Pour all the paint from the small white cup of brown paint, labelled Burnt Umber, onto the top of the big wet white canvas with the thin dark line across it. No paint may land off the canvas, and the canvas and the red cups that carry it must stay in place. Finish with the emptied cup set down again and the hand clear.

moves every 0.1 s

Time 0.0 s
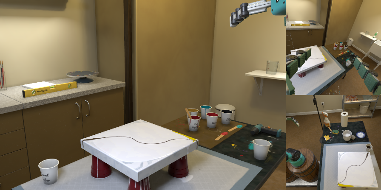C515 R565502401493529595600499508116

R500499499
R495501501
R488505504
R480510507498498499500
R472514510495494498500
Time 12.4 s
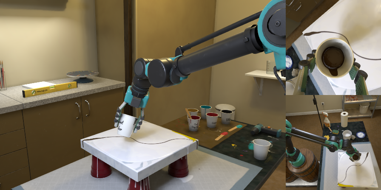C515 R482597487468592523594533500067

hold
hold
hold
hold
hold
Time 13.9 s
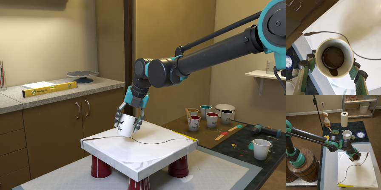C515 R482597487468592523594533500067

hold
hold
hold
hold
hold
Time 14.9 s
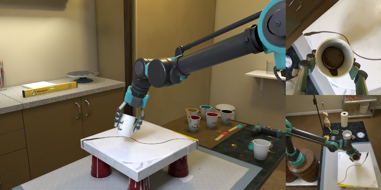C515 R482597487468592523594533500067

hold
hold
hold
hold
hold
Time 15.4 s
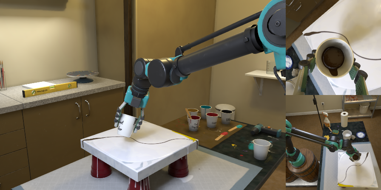C515 R482597487468592523594533500067

R500498499497500503500
R499498498494500505500
R500499498491500508500
R499499498488500511500
R500499498486500512500
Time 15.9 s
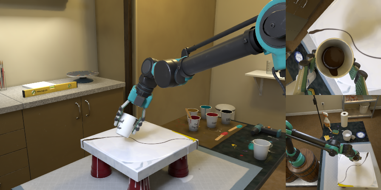C515 R482597487455589509589546494067

R499499498486500512500
R500500499486500512500
R501500499486500511500
R501499500487500511500
R501497500487499511500
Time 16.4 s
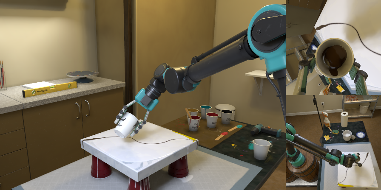C515 R482598487438578490578560481067

R501496500488499510500
R501495500489500509500
R502495500490500508500
R502496501490500508500
R502496501490500509500
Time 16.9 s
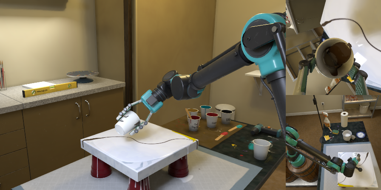C515 R483596488424560474565568467067

R502496501490500509500
R502496501490500508500
R502495501490499508500
R503495502490499508500
R503495502490500508500
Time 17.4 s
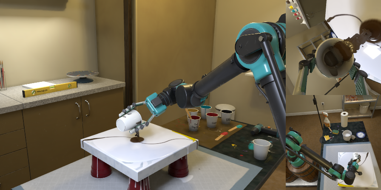C515 R484595489416541464554570454067

R502495501491500508500
R502495501492500508500
R503496502492500507500
R502496502493500506500
R501496501494500505500
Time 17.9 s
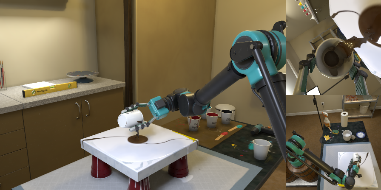C515 R485593491411523460544569443067

R502496500495500505500
R502496500495500505500
R502496500495500504500
R502496501495500504500
R502495501495500505500
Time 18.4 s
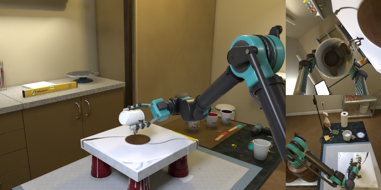C515 R486592492410511458538567436067

R502494501495499505500
R502493501495499504500
R501492500495500504500
R501493500496500503500
R500495499498500502500
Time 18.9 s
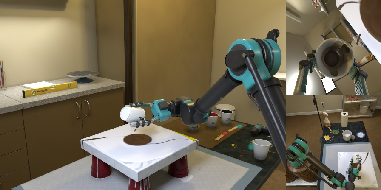C515 R487589493410501457534564431067

R500497499
hold
hold
hold
hold
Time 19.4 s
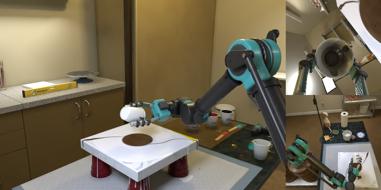C515 R487589493410501457533564431067

hold
hold
hold
hold
hold
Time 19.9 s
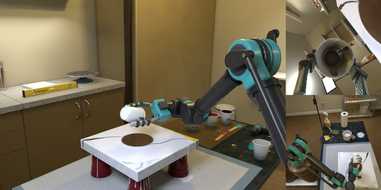C515 R487589493410501457533564431067

hold
hold
hold
hold
hold
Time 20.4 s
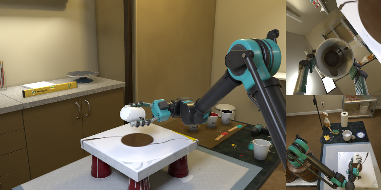C515 R487589493410501457533564431067

hold
hold
hold
hold
hold
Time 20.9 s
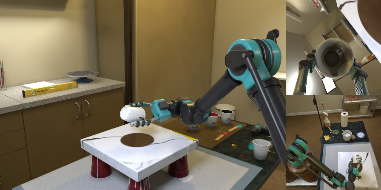C515 R487589493410501457533564431067

hold
hold
hold
hold
hold
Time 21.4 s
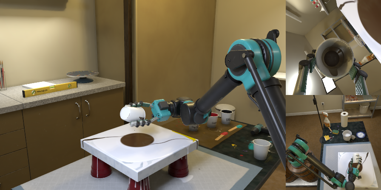C515 R487589493410501457533564431067

hold
hold
hold
hold
hold
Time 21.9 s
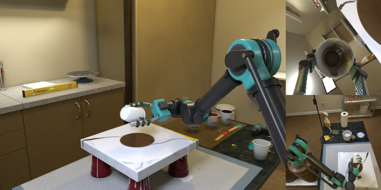C515 R487589493410501457533564431067

hold
hold
hold
hold
hold
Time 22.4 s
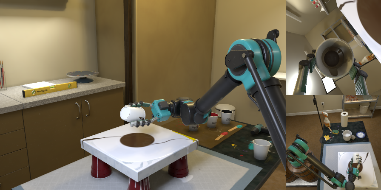C515 R487589493410501457533564431067

hold
R499502497503500498500
R498506496506500495500
R496507495509500492500
R496507494512500490500
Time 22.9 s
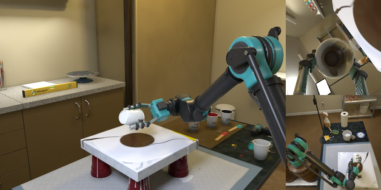C515 R486592492410513458539568438067

R496506493514500488500
R496504493514501488500
R496503494515501488500
R496503494515500488500
R496503494515500487500
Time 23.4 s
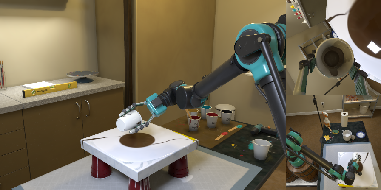C515 R484595489417544466556571456067

R497503495515500488500
R497502495514501488500
R497502496514501488500
R498502496515500488500
R499502497515500488500
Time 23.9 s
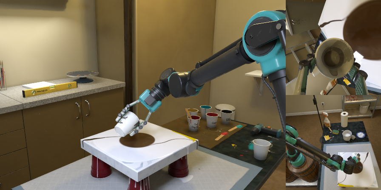C515 R482597487429567479570566473067

R499501497515501488500
R499500497515501488500
R499498498515500488500
R500497499514500488500
R501497499514500488500
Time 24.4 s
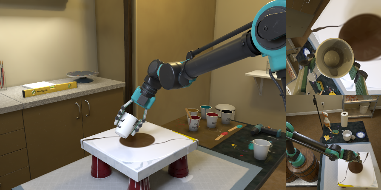C515 R482598487448585500585552489067

R501497500515500488500
R501497500515500488500
R499498500515501488500
R489497500514501488500
R478494499514500487500
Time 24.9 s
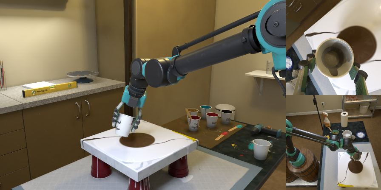C515 R480597488469592525595532500067

R468493498515499487500
R462494497515498489500
R457496496515496490500
R454497496514493490500
R450500495512490492500
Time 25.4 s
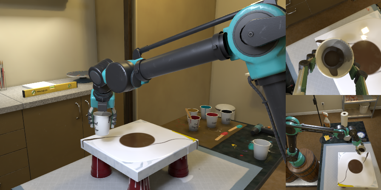C515 R456595487488586549599506514067

R448505495509488494500
R448509495506485497500
R448513494503483499500
R449517494501483501500
R451522495500483501500
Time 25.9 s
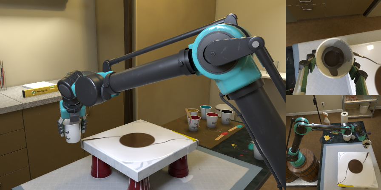C515 R426602485477583551591499542067

R455527496499483501500
R458532496499484501500
R463537497499485501500
R469542498499487501500
R476546499499490501500
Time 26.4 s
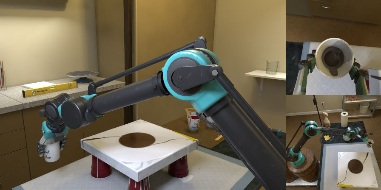C515 R405624484464583543576499565067

R483547500499493501500
R490543501500496501500
R496537502500498500500
R500527501
R502517501
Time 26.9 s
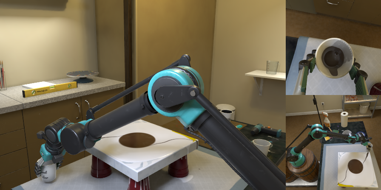C515 R401644485461583541572500569067

R502509500
R502505500
R501502499
hold
hold
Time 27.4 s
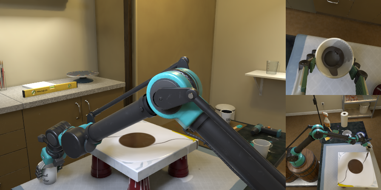C515 R401647485462583541573500569067

hold
hold
hold
hold
R501498500500500500524
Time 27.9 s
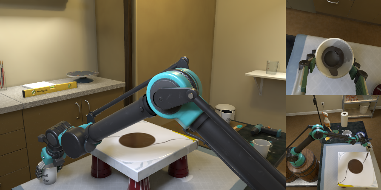C515 R401647485462583541573500569067

hold
hold
R500499499
hold
hold
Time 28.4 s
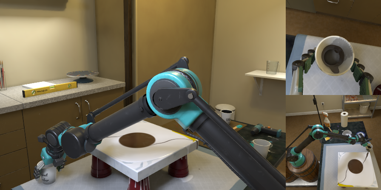C515 R401647485462583541573500569089

hold
hold
R501497499500500500524
R503493498
R505488495
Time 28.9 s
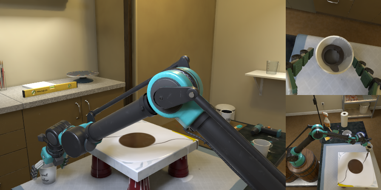C515 R402646484462583540573500569107

R508481492
R512474488
R515466486
R517460484
R517456483
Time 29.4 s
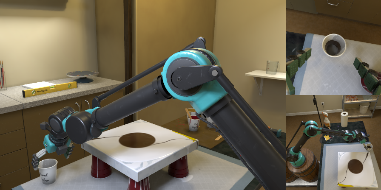C515 R408632478462583540572500569116

R517454483
R515458485
R513463488
R509471491
R506480494
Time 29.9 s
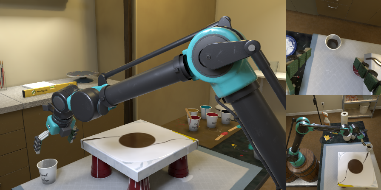C515 R415611470462583540573500569116

R503489497
hold
R501498499
hold
hold
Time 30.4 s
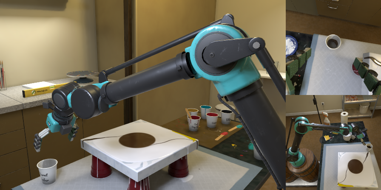C515 R416609470462583540572500569116

hold
hold
R501498500
hold
hold
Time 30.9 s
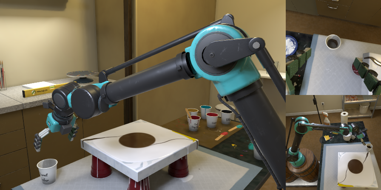C515 R416608470462583540573500569116

R501498500
hold
hold
hold
hold
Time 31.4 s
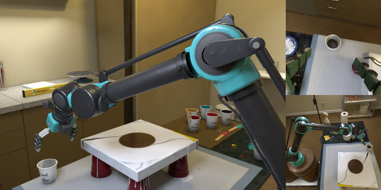C515 R416608470462583540573500569116

hold
hold
hold
hold
hold
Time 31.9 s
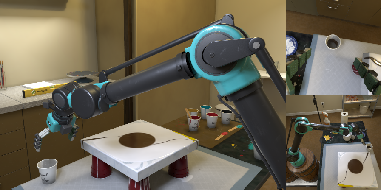C515 R416608470462583540573500569116

hold
hold
hold
hold
hold
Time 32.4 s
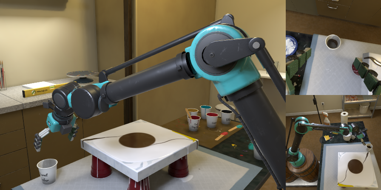C515 R416608470462583540573500569116

done
